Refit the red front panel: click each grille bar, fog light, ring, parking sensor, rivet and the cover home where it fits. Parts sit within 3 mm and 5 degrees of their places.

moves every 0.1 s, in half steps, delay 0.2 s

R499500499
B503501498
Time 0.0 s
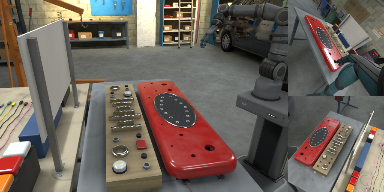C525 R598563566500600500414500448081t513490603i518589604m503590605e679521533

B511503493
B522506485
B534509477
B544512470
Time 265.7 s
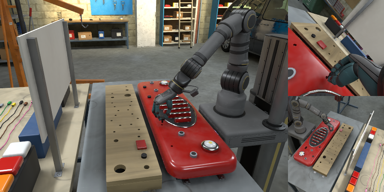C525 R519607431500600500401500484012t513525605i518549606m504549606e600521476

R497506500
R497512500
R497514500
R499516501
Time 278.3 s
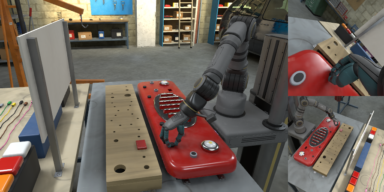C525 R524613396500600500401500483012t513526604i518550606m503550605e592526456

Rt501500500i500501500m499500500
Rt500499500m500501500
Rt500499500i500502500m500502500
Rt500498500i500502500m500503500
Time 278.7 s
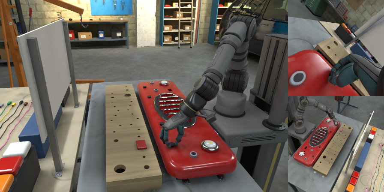C525 R524613396500600500401500483014t513524604i518551606m503551605e592526456

R499498501t500498500i500503500m500503500
R499486501t500497500i500505500m500503500
R497472503t500499500
R489468503i500504500m500503500
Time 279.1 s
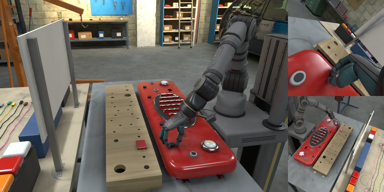C525 R524613396500600500401500484020t513522604i518554606m503554605e592526456

R480474502t500501500i500502500m500502500
R473488504i500500499
R472502502
R477514502
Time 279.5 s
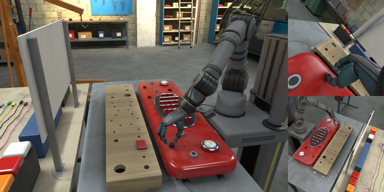C525 R523609396500600500401500484023t513522604i518558606m503557605e592526457

R487520501
R494522503
R499520501
R499520501
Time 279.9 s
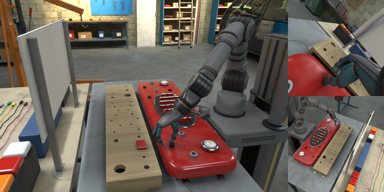C525 R519611396500600500401500483022t513522604i518557605m503557605e590527456

hold
R497518503
Rt500499501
hold
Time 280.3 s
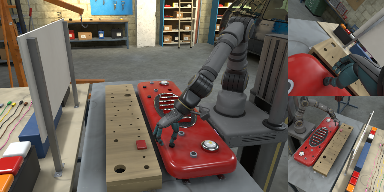C525 R520611396501600500401501483022t512523604i518557605m503557605e590527455

hold
R493500504t501491501i500506501m500507500
R484484507t501485500i500511500m500511500
R449478513t500483500
R413476522500500503500t500487500
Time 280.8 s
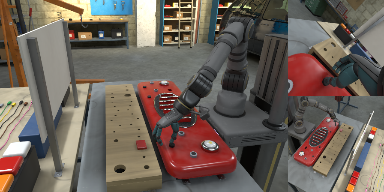C525 R519611396501600500401501484032t514518605i518562605m503563605e590527455

R390490527t500498500
R390508527t500503500
R420520521
R450526514t499503500
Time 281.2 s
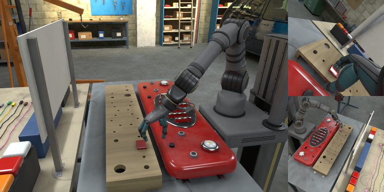C525 R507609399500600500401501484048t513507605i518568605m503568605e586529455

R477520508
R491512503
R497504503
hold
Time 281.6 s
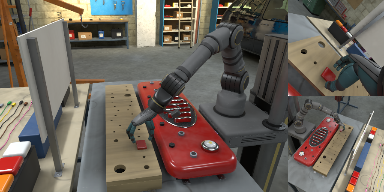C525 R498612401500600500401500484045t512511605i518568605m503568605e580532452

hold
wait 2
R499510501
R497522503
R497530503
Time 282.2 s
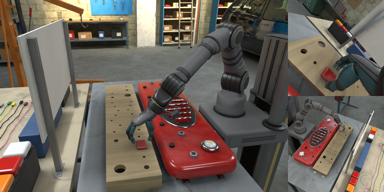C525 R498613401500600500401500484044t512511605i518568605m503568605e580532452

R497528503
R500518503
hold
hold
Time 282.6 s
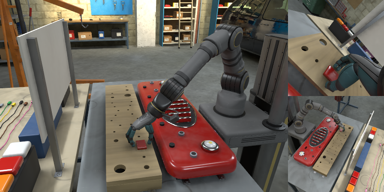C525 R498617401500600500401500484044t512511605i518568605m503568605e579533451

Rt500502500i500497500m500497500
Rt500505500i500495500m500495500
hold
Ri500495500m500495500
Rt500505500i500496500m500495500
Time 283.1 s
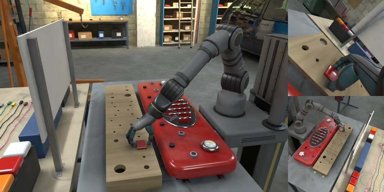C525 R498617402500600500401500484040t512512605i518564605m503565605e579533451

Ri500496500m500495500
Rt500505500i500499500m501500500
Rt500506500i500501500
Rm500501500
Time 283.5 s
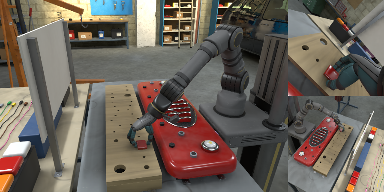C525 R498617402500600500401500484033t512515605i518560605m503560605e579533451

Rt500507499
Rt500505499i499498500m500498500
Rt501510498i499494499m500496499
Rt501514497i499490498m500494498
hold
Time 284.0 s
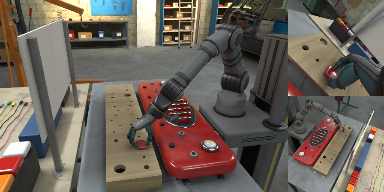C525 R498617402500600500401500484031t512518605i518562605m503561605e579533451

Rt501514497
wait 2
R499492501
R499482501
R499472501
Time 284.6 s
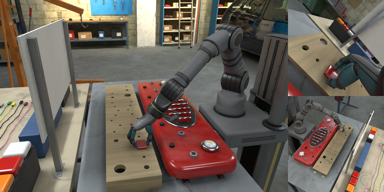C525 R498617402500600500401500484029t513518605i517560605m503560605e579533451

R500464503
R500452508
R502442520
R507440554
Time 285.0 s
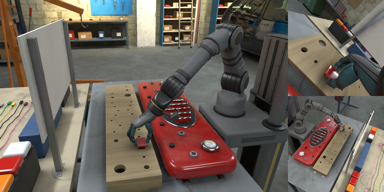C525 R498614402500600500401500483029t513518605i517560605m503560605e579532452

R516448590
R522466622
R526480641
R529494649
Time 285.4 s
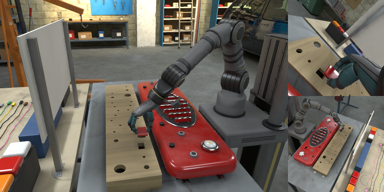C525 R499605408500600500401500483029t513518605i517560605m503560605e583528458

R530498651
R532500649t500514497
R533500648
R536500648
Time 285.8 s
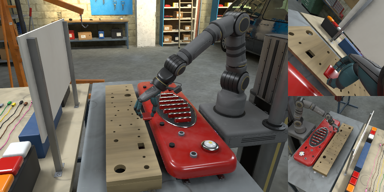C525 R504603433499600500401499483029t513518605i517560605m503560605e595522473

R537500647500500500500
R540500647
R543500644e562504562
R546500644e562510565
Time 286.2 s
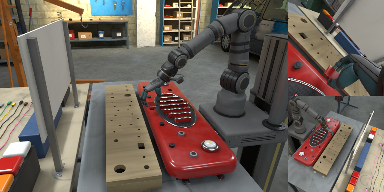C525 R510603457499600500401499483029t512518605i517560605m503560605e605521482

R547500643e562514565
R550500643
R552500641
R555500641
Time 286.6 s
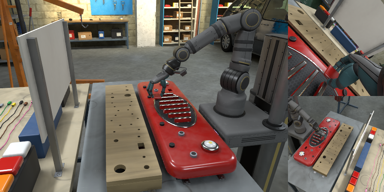C525 R518603480499600499401499483029t512518605i517560605m503560605e615523492

R555500641
R557500641501498499500
R557502639
R552508627
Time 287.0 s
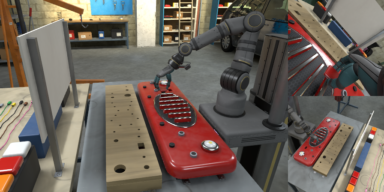C525 R526603499499600499401499483029t512518605i517560605m503560605e623526499

R545516609e521516519
R531524576e505508511
R517528544e496502507
R507522519
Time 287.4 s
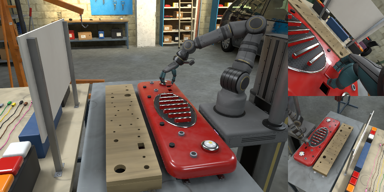C525 R535604519499600499402499482029t512518605i517560605m503560605e630531505

hold
hold
R497502500
hold
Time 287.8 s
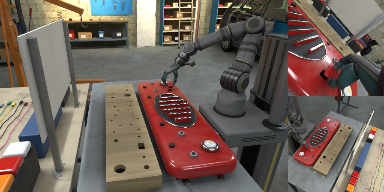C525 R537608525499600499402499482029t512518605i517560605m503560605e630531506

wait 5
R497500497
hold
hold
R497500500
hold
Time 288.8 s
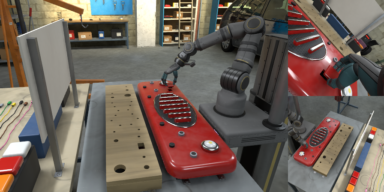C525 R537608525499600500402499483029t512518605i517560605m503560605e630531506

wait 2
R500504497
R500506494
R500510492499500499500
R500510489
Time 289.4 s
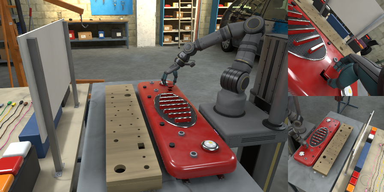C525 R537608525499600500402499483029t512518605i517560605m503560605e629531506

R500512492
R500512494
R500514497
R499516499
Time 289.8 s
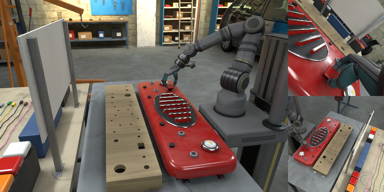C525 R537610523500600499402500483029t512518605i517560605m503560605e629531506

R499516499
R497514500
hold
hold
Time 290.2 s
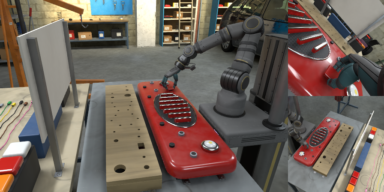C525 R537613523500600499402500482029t512518605i517560605m503560605e629531507

hold
Rt500513497i501492498m500496499
R499502499t500506499i500496500m500498500
R499504499t501500500i499500500m501500500
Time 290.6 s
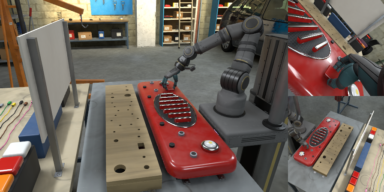C525 R537613523500600499402500483029t512518605i518560605m503561605e628531507

Rt500499500i499501500m500501500
Rt500499500i500502500m500502500
Rt500498500i500502500m500502500
R499498501t500497500i500503500m500503500
R497486500m500502500
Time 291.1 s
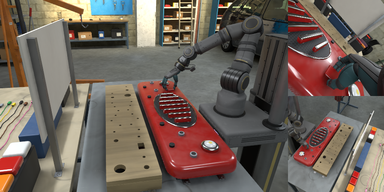C525 R537614523500600499402500483034t512516605i517562605m503563605e628531507

R497472500503502500500t500497500i500501500m500501500
R484468498
R473474498t501500500
R459490498500502500500
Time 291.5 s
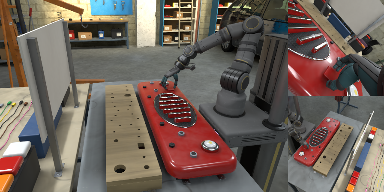C525 R537610523500600500401500483039t511513605i517564605m503565605e629531505

R458502496
R468514498i501501500
R482522498
R492522500
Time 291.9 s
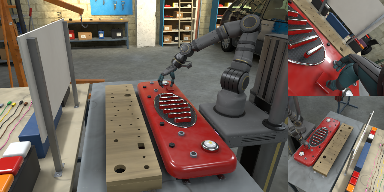C525 R531610522500600500401500484038t512514605i517564605m503565605e623529507

R497520500
hold
hold
hold
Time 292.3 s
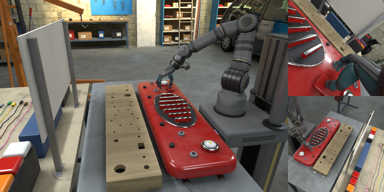C525 R530611522500600500401500484040t512513604i518565605m503565605e622529508

hold
R500496500t501502500
R500482500
R499478499t501502500e508492482
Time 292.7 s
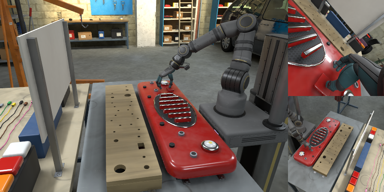C525 R530611522501600500401501484040t512512604i518565605m503565605e621529507

Re495484472
Rt499500500e480478464
R500482500t500495500i500504500m500505500e484480460
R501446501t500489500i500510500m500511500
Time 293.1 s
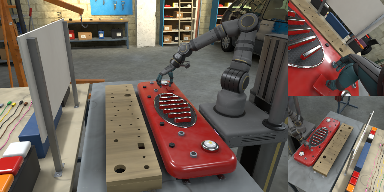C525 R530609522500600500401500484038t513514604i518565605m503565605e622528505

R508406503t500485500i500515500m500515500
R520378503t500488500
R532374505
R542386507
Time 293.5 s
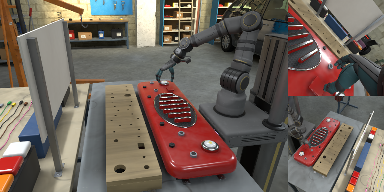C525 R531600522500600500401500484063t513502605i518578606m503577605e621525498

R544408508
R538434508
R528458506
R516478502
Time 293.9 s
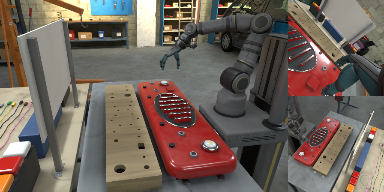C525 R537582523499600500401499484070t513498604i518581605m503580605e630527494

R506490500
hold
hold
hold
